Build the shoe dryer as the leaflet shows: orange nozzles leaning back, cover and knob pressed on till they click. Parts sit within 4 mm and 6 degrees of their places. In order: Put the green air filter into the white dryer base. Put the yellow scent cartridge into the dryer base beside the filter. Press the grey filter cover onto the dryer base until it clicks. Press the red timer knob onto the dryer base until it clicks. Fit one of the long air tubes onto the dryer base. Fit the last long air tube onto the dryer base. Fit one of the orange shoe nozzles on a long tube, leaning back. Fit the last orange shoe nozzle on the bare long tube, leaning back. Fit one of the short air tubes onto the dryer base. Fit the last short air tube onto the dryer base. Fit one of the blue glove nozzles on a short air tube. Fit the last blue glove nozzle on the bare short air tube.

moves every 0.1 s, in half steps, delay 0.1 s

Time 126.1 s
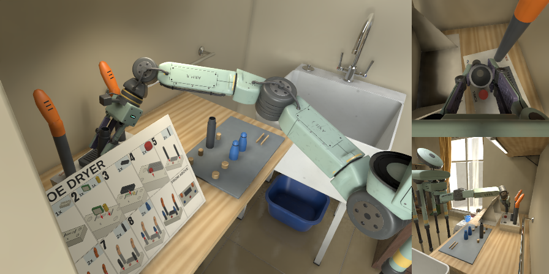C537 R435634408453574452428499569030e553594424

Re500484493
hold
hold
hold
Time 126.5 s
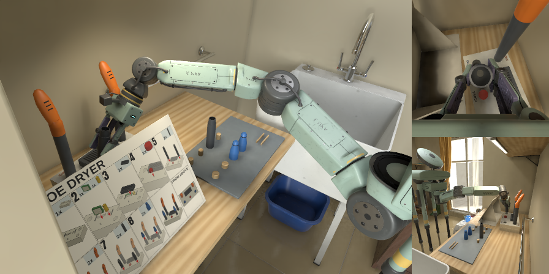C537 R435634408453574452428499569030e553592423

R493502490500498500500
R486506476500494500500
R476518458498490501500
R471528447498488501500
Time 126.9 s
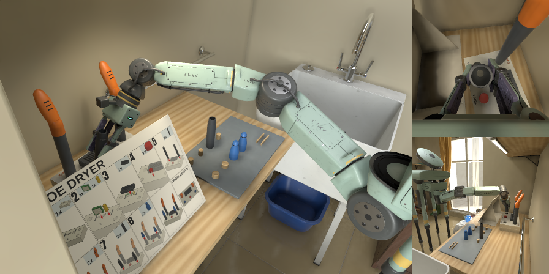C537 R433635404455574450425499566030e550594421

R476532458499490503500
R486528476499492503500
R497514495
hold
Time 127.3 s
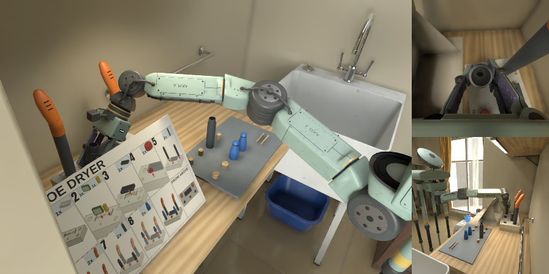C537 R429641398457573447422499562030e545598419

R500500500
hold
hold
Re497482492
Re497468485
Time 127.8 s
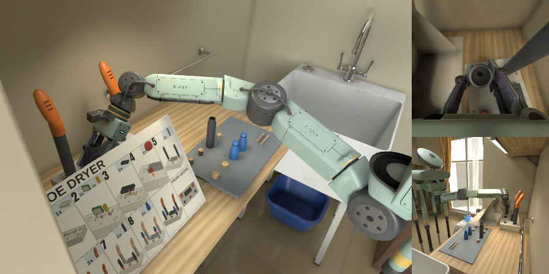C537 R429641398457573447422499562030e545597419

Re497464481
Re495466479
Re494466477
Re493468476
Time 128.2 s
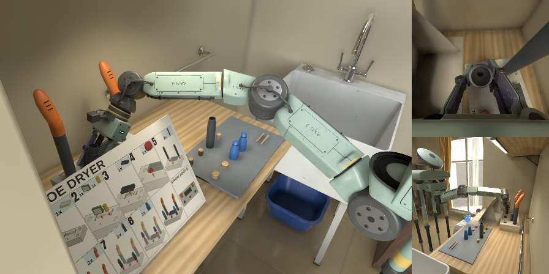C537 R429641398457573447422499562030e544590414

Re492470474
Re492476477
hold
hold
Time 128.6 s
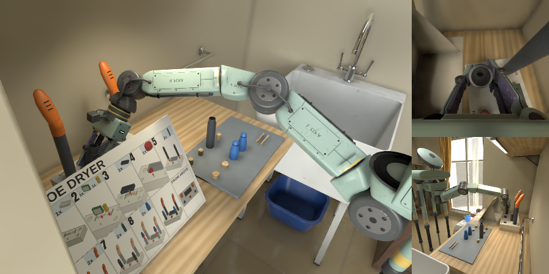C537 R429641398457573447422499562030e543585410

hold
R501510502497500502500
R502518503493500504500
R503522505
R502516503e506516515
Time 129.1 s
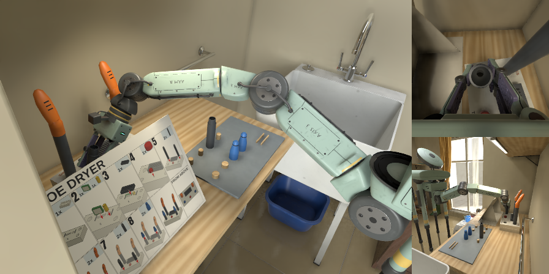C537 R429643398456571445422499562030e544587413

R503510501e506516515
R502506503
R501502502502500496500
R501500502507500493500e492500491
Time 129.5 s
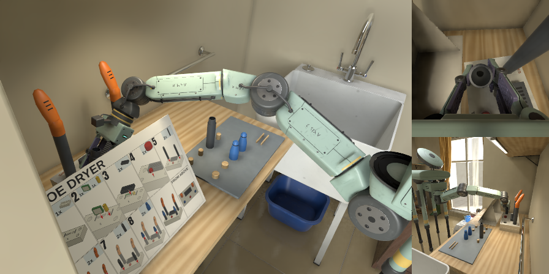C537 R430645398456571445422499562030e545589414

R498500497515500487500
R493502493522500483500e473502467
R488504486527500479500e461508456
R487506485525500480500e458510451
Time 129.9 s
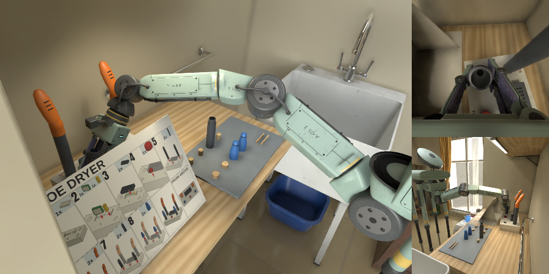C537 R429645397463580453421500562030e539590408

R489504488517500489500e471506464
hold
hold
hold
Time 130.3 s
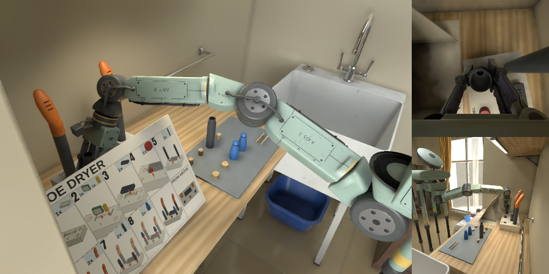C537 R427646395469587462421499562030e535591404

R498510497502500499500
R497522495503500498500
R497526495e495516503
R498518497e500516510
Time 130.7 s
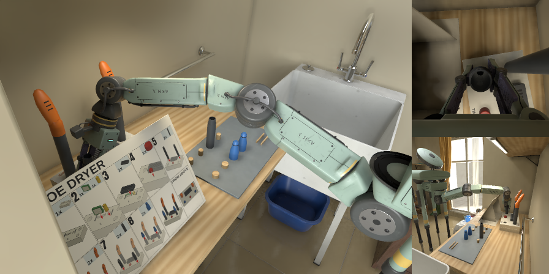C537 R427648395471588464421499562030e534592403

R498512497e501514512
R498508497498500501517e501510509
hold
R500502500
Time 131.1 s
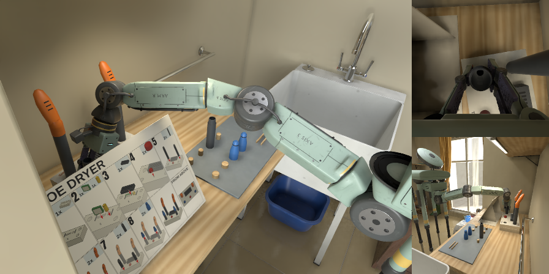C537 R427650394471588464421499562034e534594404

hold
hold
hold
hold
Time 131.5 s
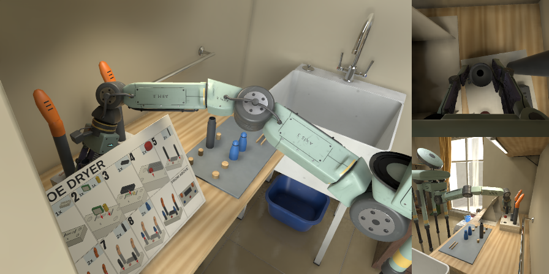C537 R427651395470588463421499562047e535594405

hold
hold
hold
hold
